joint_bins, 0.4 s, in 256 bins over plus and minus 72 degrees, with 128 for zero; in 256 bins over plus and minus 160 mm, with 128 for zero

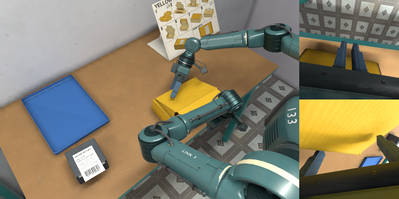R joints 75 25 -96 61 122 -61 -15, 545 -59 98, -12 59 -80, -57 61 54, 110. L joints 66 7 -98 106 54 -86 95, 326 -59 65, 17 -4 -98, 13 99 -2, 12. Torso joints 490. Base. Camera 108 467 879, 47 -42 -78, -67 -74 -1

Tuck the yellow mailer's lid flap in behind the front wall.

130 128 125 128 131 129 127 255 128 128 128 129 128 128 129 28 128 128 128 128
